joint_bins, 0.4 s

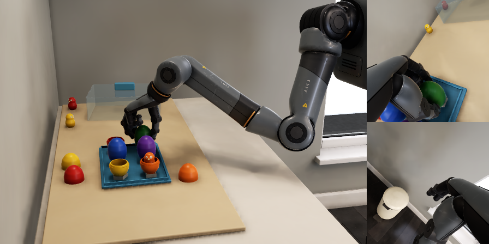R joints 3 0 -18 144 -11 -111 12, 428 -184 991, 0 0 -100, 100 0 0, 96, tips 17 -13 122, 29 106 123, 6 107 125, -18 107 121. L joints -16 18 56 117 27 -83 0, 248 665 892, 1 0 -100, -70 -71 -1, 42, tips 17 -17 123, 26 -76 125, 6 -75 124, -14 -42 57. Torso joints 652. Base. Camera -968 1015 1386, 88 -34 -34, -36 -93 -1

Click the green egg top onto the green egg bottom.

129 128 127 127 127 127 129 255 128 128 128 128 128 128 128 128 128 128 128 128 128 125 125 121 126 136 126 70 128 127 127 128 129 128 128 129 128 128 128 128 128 128 128 128
